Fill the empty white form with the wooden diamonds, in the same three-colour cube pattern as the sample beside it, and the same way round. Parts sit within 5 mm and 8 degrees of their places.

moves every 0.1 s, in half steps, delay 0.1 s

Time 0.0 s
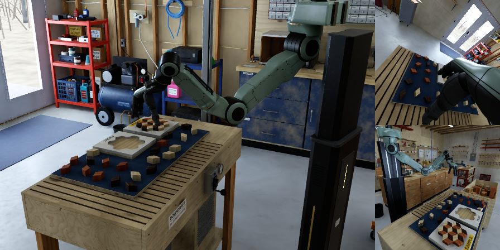C521 R458632606500600500427500568115t519487648i527625649m505626650r484626645e544627618

hold
B500500501
B500500505
B500500511
B500500516
B500500521
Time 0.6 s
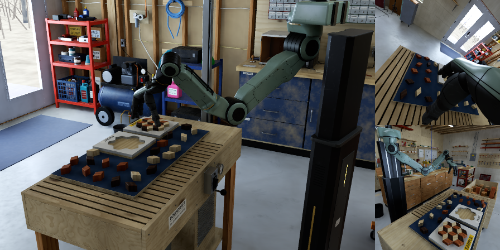C521 R459632602500600500425500567115t519487648i527625649m505626650r484626645e545627616

R501500497 B500500526
B500500531
B500500535
B500500539
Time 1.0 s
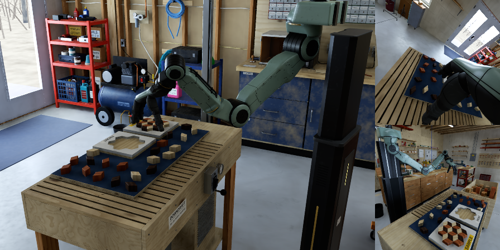C521 R463632587500600500420500560115t519487648i527625649m505626650r484626645e548627607

B500500543
B500500547
R502500499 B500500551
B500500555
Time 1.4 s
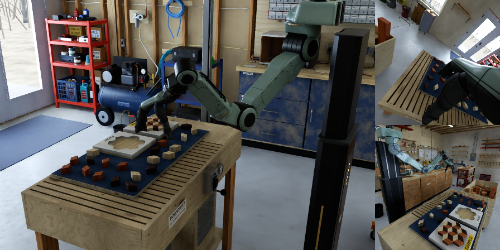C521 R472632564500600500412500548115t519487648i527625649m505626650r484626645e554627595

B500500558
B500500560
B500500562
B500500564
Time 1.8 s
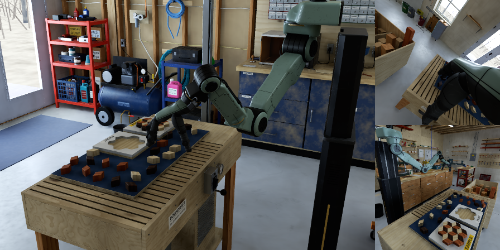C521 R487632539500600500406500534115t519487648i527625649m505626650r484626645e561627585

R502498499 B500500566
B500500567
B500500569
B500500569
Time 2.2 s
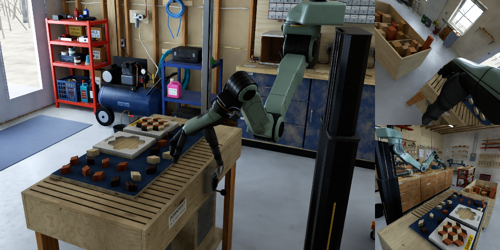C521 R515632508500600500401500511115t519487648i527625649m505626650r484626645e578627568

B500500569
B500500568
B500500568
B500500567
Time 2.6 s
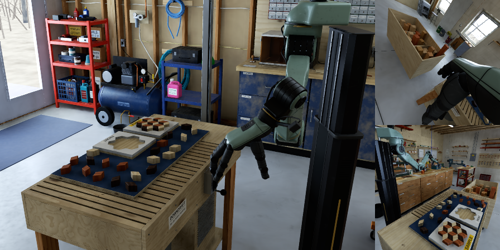C521 R546632486500600500401500490115t519487648i527625649m505626650r484626645e595627558

B500500565
B500500563
B500500561
R498500501 B500500559
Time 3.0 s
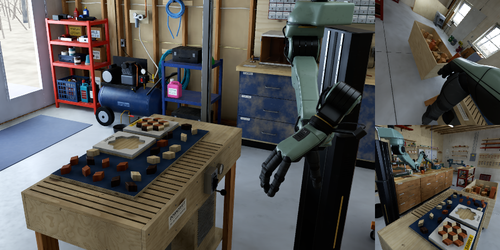C521 R579632471500600500405500470115t519487648i527625649m505626650r484626645e613627552

B500500556
B500500553
B500500550
B500500546
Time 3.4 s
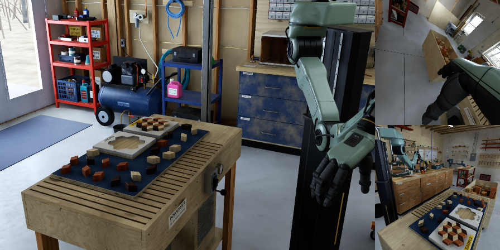C521 R609632464500600500411500454115t519487648i527625649m505626650r484626645e628627549

B500500542
R498500501 B500500537
B500500533
B500500528
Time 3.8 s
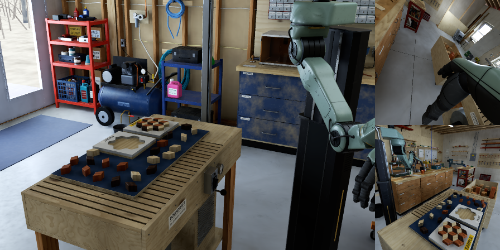C521 R632632463500600500418500443115t519487648i527625649m505626650r484626645e639627549

R498498501 B500500524
B500500519
R498500501 B500500514
R496500500 B500500508
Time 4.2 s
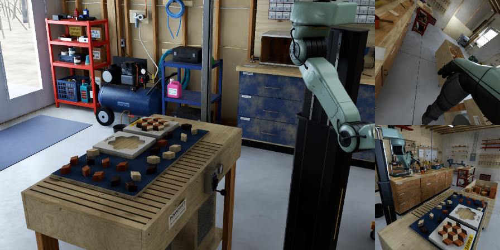C521 R644632463500600500422500438115t519487648i527625649m505626650r484626645e644627550

hold
B504500500
B512500500
B522500500
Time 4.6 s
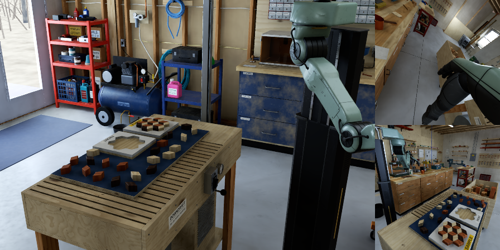C521 R645631463500600500422500437115t519487648i527625649m505626650r484626645e643627549

B532500500
B540500500
B546500499
B551500499
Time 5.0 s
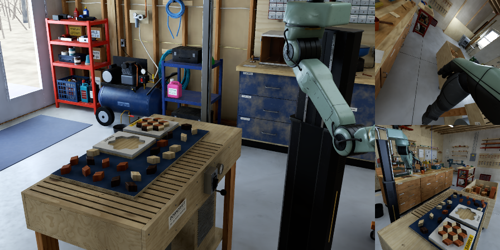C521 R633632453500600500422500437115t519487648i527625649m505626650r484626645e630628538

B555500500
B558500500
B559500500
B558500500
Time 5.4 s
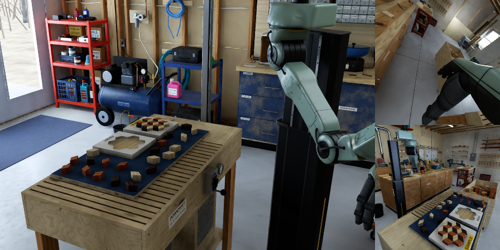C521 R616631439500600500422500437115t519487648i527625649m505626650r484626645e615627526

B556500500
B553500500
B547500500
B541500500
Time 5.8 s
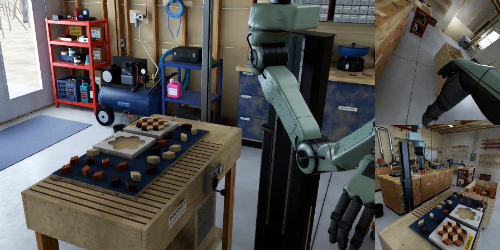C521 R596632423500600500422500437115t519487648i527625649m505626650r484626645e595627510

B534500499
B525500499
B516500500
hold
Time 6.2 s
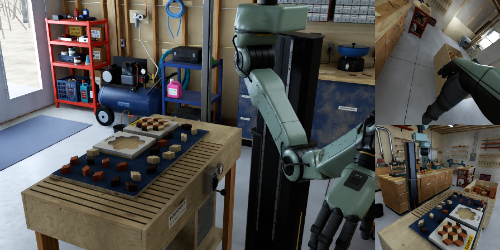C521 R582632412500600500422500437115t519487648i527625649m505626650r484626645e582627499

B501500497
B499500492
B500500485
B500500478
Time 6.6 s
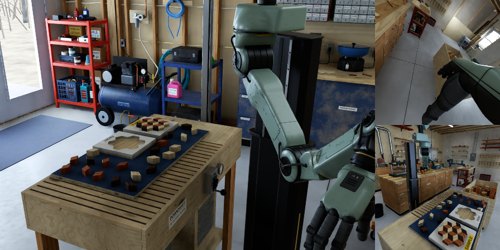C521 R580631412500600500421500438115t519487648i527625649m505626650r484626645e580627499

B500500472
R496500500 B500500467
B500500462
B500500457
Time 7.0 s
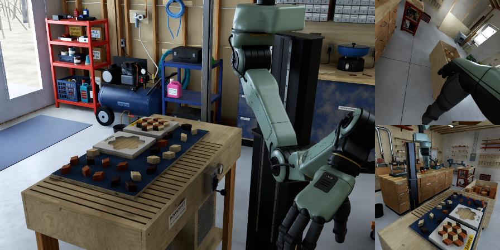C521 R563632412500600500416500446115t519487648i527625649m505626650r484626645e570628498

B500500452
B500500447
B500500443
R498500501 B500500440
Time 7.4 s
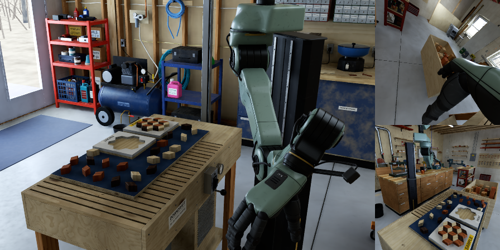C521 R539632415500600500410500457115t519487648i527625649m505626650r484626645e560628499

B500500438
B500500436
B500500434
B500500433
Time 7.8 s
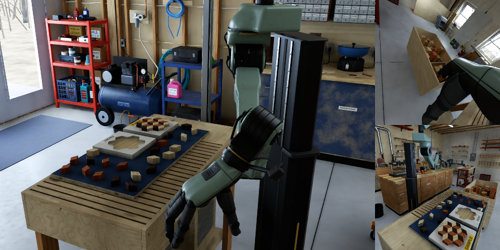C521 R502632426500600500402500478115t519487648i527625649m505626650r484626645e538628505

B500500433
B500500433
B500500433
B500500435
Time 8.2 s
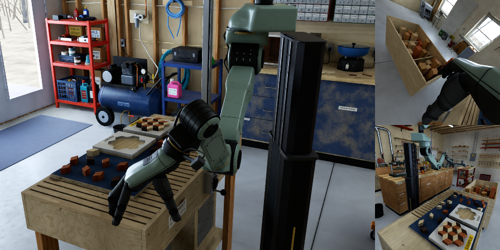C521 R469632444500600500400500499115t519487648i527625649m505626650r484626645e520628514

B500500438
B500500440
B500500443
B500500447
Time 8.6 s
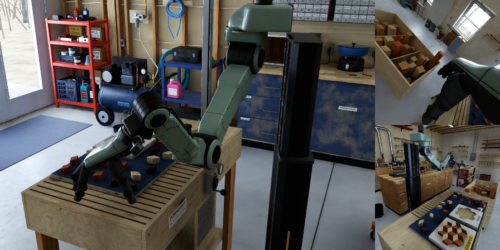C521 R442632467500600500402500518115t519487648i527625649m505626650r484626645e507628525

B500500451
B500500455
B500500460
R502498499 B500500466
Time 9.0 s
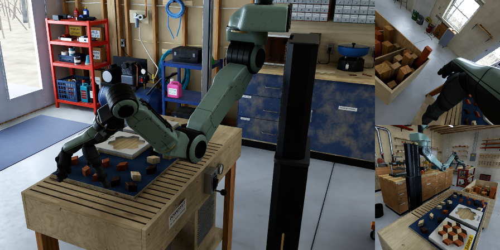C521 R425632487500600500405500533115t519487648i527625649m505626650r484626645e498628534

B500500472
R502500499 B500500478
B500500484
R501500497 B500500490
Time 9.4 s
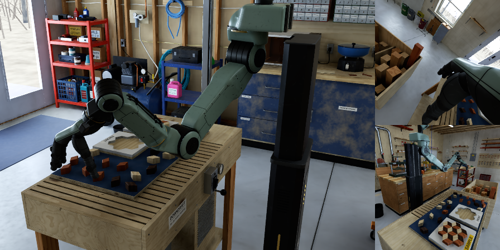C521 R417632499500600500408500540115t519487648i527625649m505626650r484626645e494628540

hold
R502500499
hold
hold
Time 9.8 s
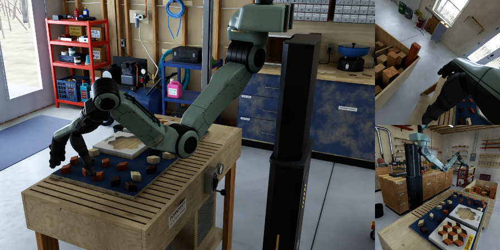C521 R417632501500600500409500541115t519487648i527625649m505626650r484626645e494628540

hold
hold
Ri499500500m500492500r500498500
Ri496500500m500469494r500477500
Ri494500499m501440472r501439484
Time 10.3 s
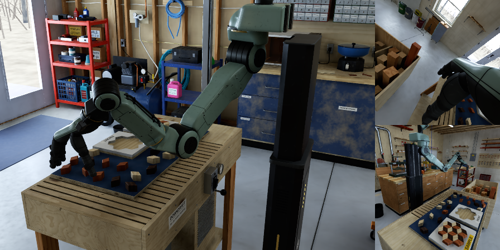C521 R417632501500600500409500541113t519487648i526625649m505613649r484619646e494628540

Ri494500499m502439447r502428449
Rm502463453r502452438
Rr502484454
Rm501497492r501499486
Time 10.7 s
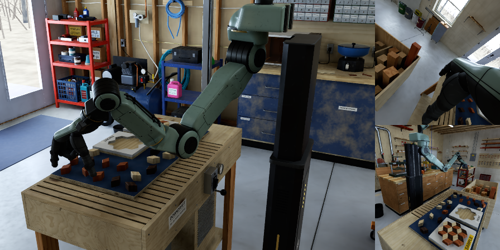C521 R417632501500600500409500541083t519487647i520625648m507553596r486548585e494628540

Rm501499494r501500495
Rr500500497
hold
hold
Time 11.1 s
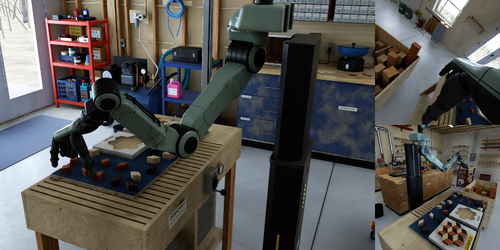C521 R417632501500600500409500541083t519487647i520625648m508552590r487548580e494628540

hold
R499506510500498500500t500503501i500490502
R497516525500492500500t500507501i500487502
R496532553500484500500t500510501i500485501
R494546580500478500500t500511500i500488500
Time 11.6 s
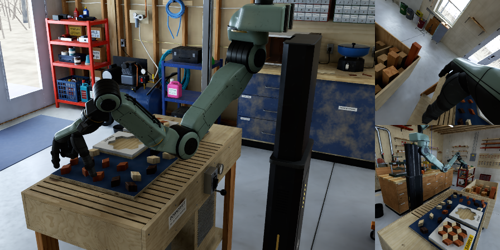C521 R416634505500600500407500537072t520492649i520614650m508552590r486548580e495633545

R496554595500474500500t500510500i500489499
R502554600500470500500t500510500i500490493
R509554603500470500500t500510500i500490488
R512554604500472500500t500510496i502491484
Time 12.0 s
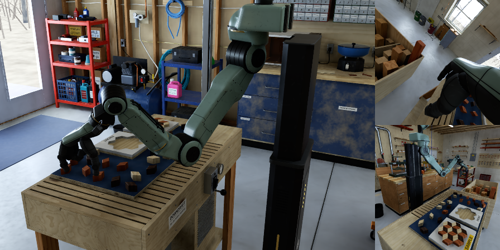C521 R415645523500600500402500519053t520504649i520600648m508552590r486548580e498645559

R517556605500472500500t500511489i502491487
R521556607499470498500t501510484i501495493
R527554609499470498500t502509484i501496498
R532554610500472500500t502509490i501497500
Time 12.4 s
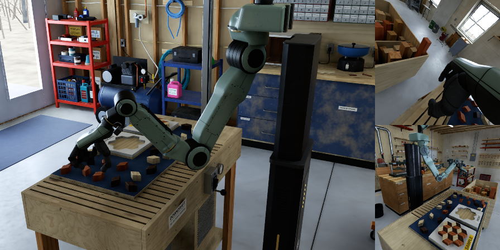C521 R420659550500600500400500493031t521520636i522588631m508552590r486548580e511660583

R539556610502472499500t501504496i500497500
R542556611502472499500t500502499
R547554610500472500500
R551552610500472500500t500501500
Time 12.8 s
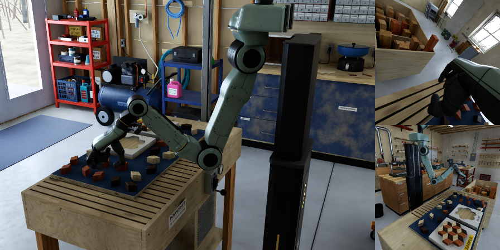C521 R428671575500600500404500471024t522525629i522585631m508552590r486548580e526667597

R551552603502474499500t500501499i500499499m500500499
R546552591502478499500t501504499i501496499m500500497r500500498
R535542566502484499500t500502500i500501500m499500500r500501500
R523530540502490499500i500501500m500500501r500500501
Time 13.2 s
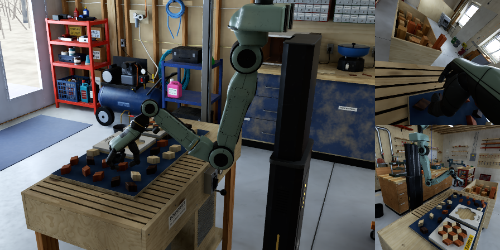C521 R439682596499600499411499454020t522528628i523582630m508552588r486548579e537669602

R510516520r500500501
hold
R500500500
R500500500
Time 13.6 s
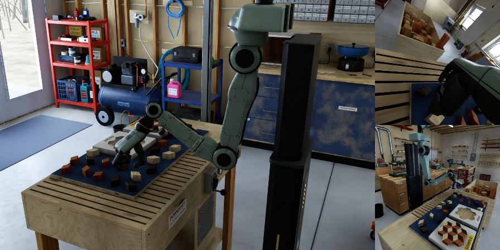C521 R441685600500600500413500451021t522528629i523584630m508552590r486548580e539669602

hold
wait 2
R502502496500498500500
R504508491
R508522483
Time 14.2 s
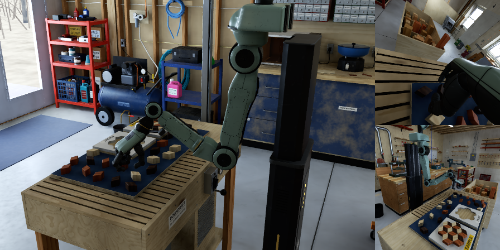C521 R441686599500600500413500450021t522528629i523584630m508552590r486548580e539669602

R512534478
R510542479
R506540487
R504528495
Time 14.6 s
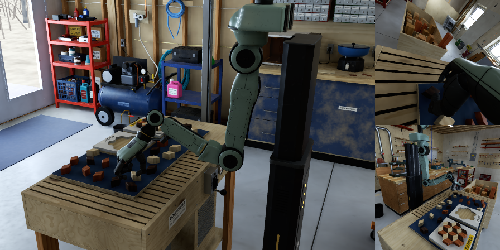C521 R443694595500600500413500450021t522528629i523584630m508552590r486548580e545670600

R502514499
hold
hold
hold
R500510500500498500500t500504500i500497501
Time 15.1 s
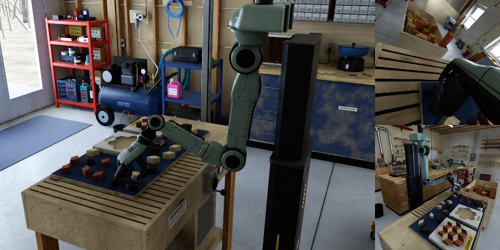C521 R444696595500600500413500450021t522528629i523584630m508552590r486548580e546670600

R500520500t500505500i500496501
R500518500i500495500
R500508500i501495500
Rt500501500i501495500
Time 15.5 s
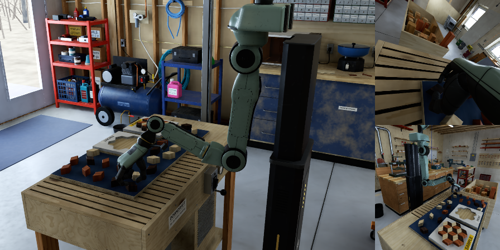C521 R444700595500600500414500450014t522533629i523580631m508552590r486548580e547670600

Rt500501500i501495500
Rt500502500i500501500
Rt500503500
Rt500504500
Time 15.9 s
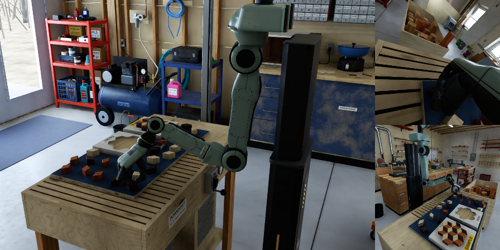C521 R444700595500600500414500450010t522534629i524576631m508552590r486548580e547670600

Rt500504500
Rt500503500
Rt500502500
hold
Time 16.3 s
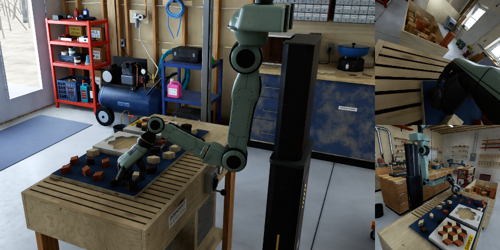C521 R444700595500600500414500450006t522540629i524579631m508552590r486548580e547670600

Rt500501500
hold
Rt500501500
Rt500501500
Rt500499499i500497499m500500499
Rt500501498i500495498m500500497r500500498
Rt500501500i500497500m499500500r500500501
Rt500502501i500496501m500500501r500500501
Rt500493501i499504501r500500501
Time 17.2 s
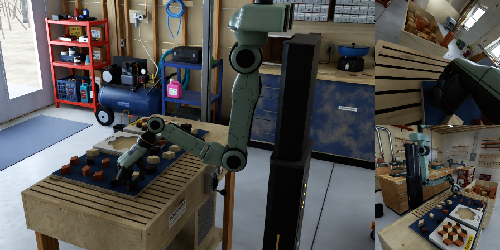C521 R444700595500600500414500450003t522541629i524575630m508552589r487548580e547670600

R500496500t500489500i499508500
R500488500t500488500i499512500
R500476500i499507500
R500468500
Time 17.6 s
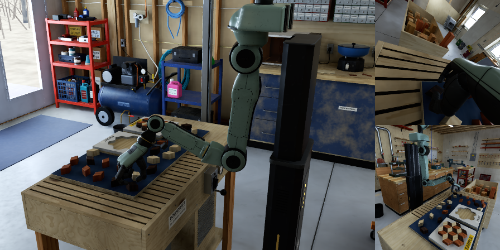C521 R444697595500600500414500450020t522529629i523585631m508552589r487548580e546670600

R500464500
R500468500
R500478500
R500490500
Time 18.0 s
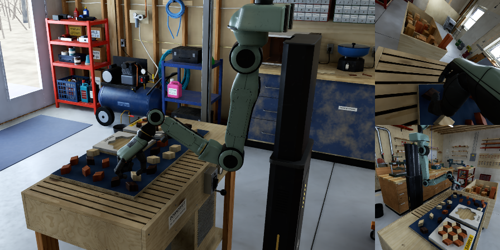C521 R444690595500600500414500450021t522528629i522585631m508552589r487548580e544670601

hold
hold
R500500500499498498500
R501500502499496498500
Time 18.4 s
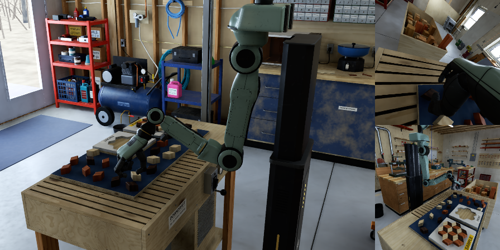C521 R444690595500600500414500450021t522528629i522585631m508552589r487548580e544670601

R503506501500494500500
R504516502500492500500
R504526502500494500500
R503530501500496500500
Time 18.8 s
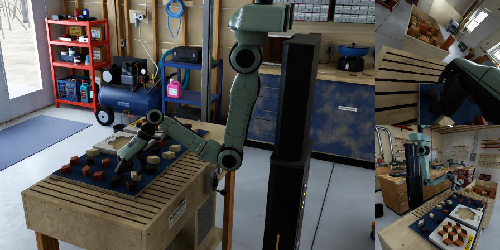C521 R444693595500600500416500445021t522528629i522585631m508552589r487548580e544670601

R500522500
R500512500
hold
hold
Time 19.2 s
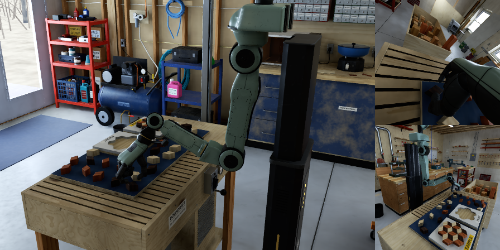C521 R444696595500600500417500444021t522528629i522585631m508552589r487548580e545670601

hold
R500510500t500504500i501496500
R500520500t500505500i501495500
R500518500i501495500
R500508500i500495500
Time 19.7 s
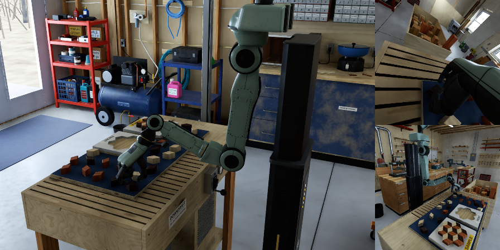C521 R444699595500600500417500444015t522532629i523581631m508552589r487548580e546670600

Ri500495500
Rt500501500i501495500
Rt500502500i501495500
Rt500504500i501495500
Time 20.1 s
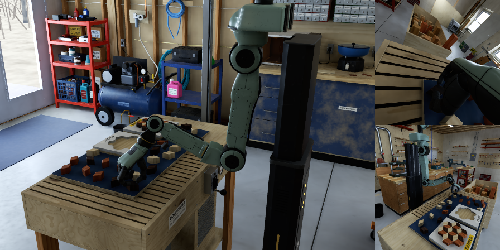C521 R444700595500600500417500444011t522534629i524575631m508552589r487548580e546670600

Rt500504500i500495500
Rt500504500i500495500
Ri500495500
Rt500503500i501495500
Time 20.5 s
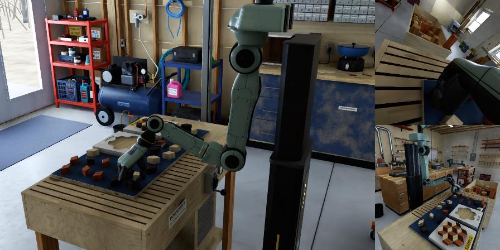C521 R444699595500600500417500444003t522539629i524569631m508552589r487548580e546670600

Rt500504500i501495500
Rt500505500i501495500
Rt500505500i500497500
Rt500505500
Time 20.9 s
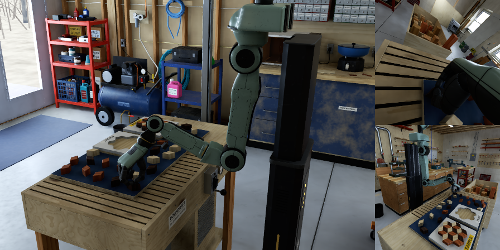C521 R444699595500600500417500444000t522543629i525563631m508552589r487548580e546670600

Rt500505500
Rt500505499
Rt500502498i500498499
R500502500t500504497i501495497m500500497r500500497
Rt501506496i502493496m500499496r500500496
